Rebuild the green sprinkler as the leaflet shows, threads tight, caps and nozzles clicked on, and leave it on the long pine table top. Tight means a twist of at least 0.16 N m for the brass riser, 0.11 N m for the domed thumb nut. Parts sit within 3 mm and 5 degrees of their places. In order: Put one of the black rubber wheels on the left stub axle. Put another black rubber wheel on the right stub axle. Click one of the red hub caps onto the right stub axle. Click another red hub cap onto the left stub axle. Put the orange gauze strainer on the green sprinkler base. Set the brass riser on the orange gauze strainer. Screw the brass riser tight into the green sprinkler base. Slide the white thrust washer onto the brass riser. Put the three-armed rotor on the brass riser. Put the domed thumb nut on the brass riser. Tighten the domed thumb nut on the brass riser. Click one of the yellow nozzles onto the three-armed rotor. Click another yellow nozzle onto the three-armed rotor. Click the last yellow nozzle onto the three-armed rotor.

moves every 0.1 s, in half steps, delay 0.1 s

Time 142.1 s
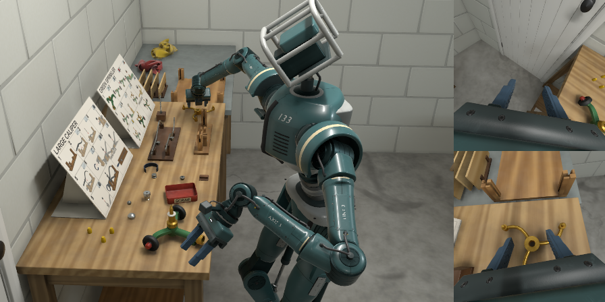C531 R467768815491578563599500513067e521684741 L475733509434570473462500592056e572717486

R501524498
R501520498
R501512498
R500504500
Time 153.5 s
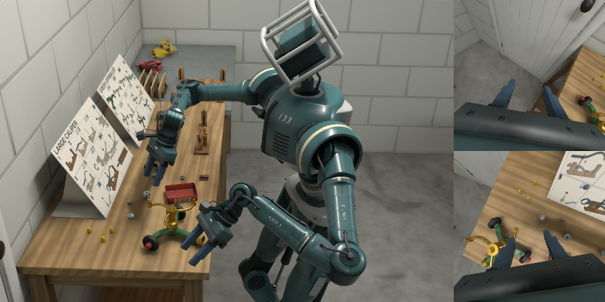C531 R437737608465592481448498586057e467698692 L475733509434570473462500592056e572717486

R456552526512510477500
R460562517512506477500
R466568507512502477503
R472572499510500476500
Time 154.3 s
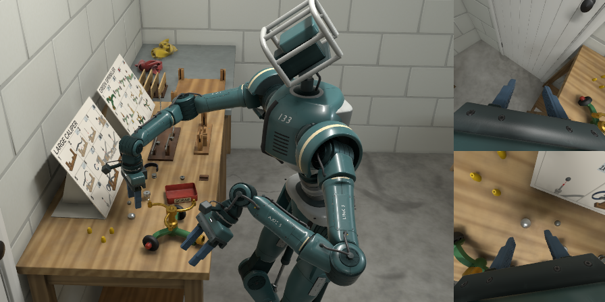C531 R422765613498600499454500589060e465705676 L475733509434570473462500592056e572717486

R499522497
R500510500500500500500
hold
hold
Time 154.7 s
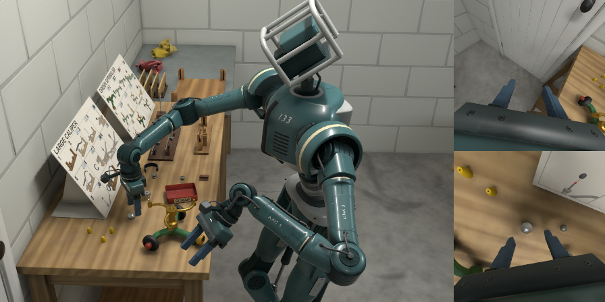C531 R422770612500600500454500589060e465708673 L475733509434570473462500592056e572717486

hold
R492508494500500500494
R485518489500500500484
R486524487
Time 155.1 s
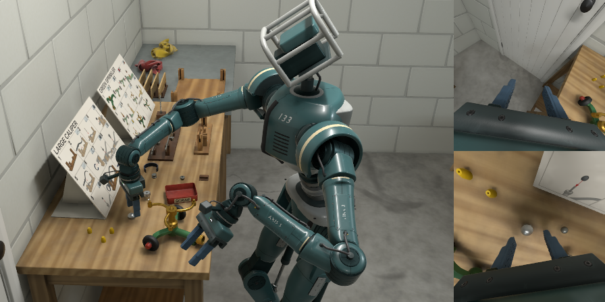C531 R421772611500600500454500589052e465708672 L475733509434570473462500592056e572717486

R490524493
R495516498
R498506499
R501502498
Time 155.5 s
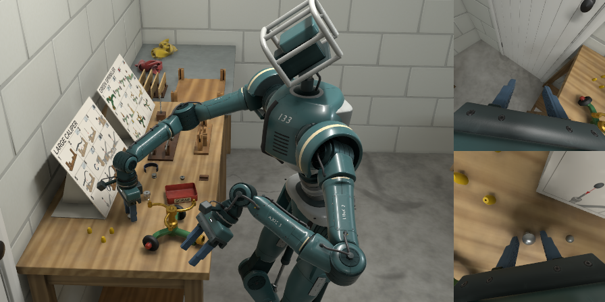C531 R419776610500600500454500589044e466710667 L475733509434570473462500592056e572717486

R501500498500500500472
hold
hold
hold
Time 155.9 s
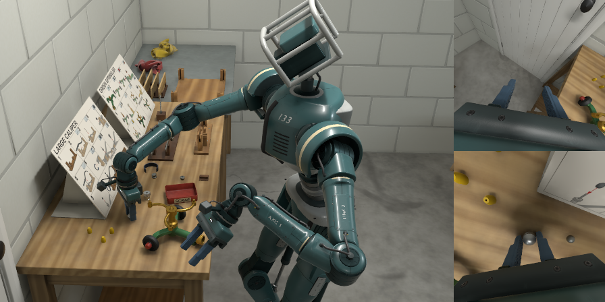C531 R419776610500600500454500589026e466710667 L475733509434570473462500592056e572717486

hold
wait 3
R500496500 L496500509499502502500
R500488500 L491500520499506502500
R500470500 L486508536497512503500
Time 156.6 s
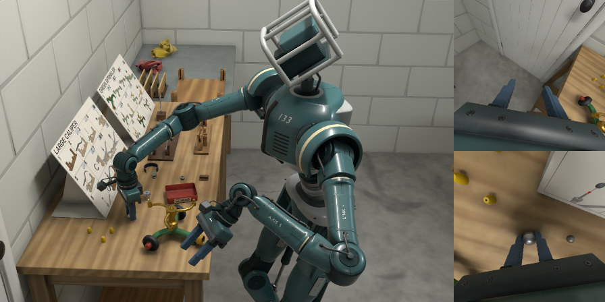C531 R419776610500600500454500589025e466710667 L475733510434570473462500593056e571717486

R500452500 L484522550496516505500
R503434497501498503500e489464510 L485540563498522505500
R508422492505496504500 L491554570499528506500
R517416490505492502500 L499558572499532506500
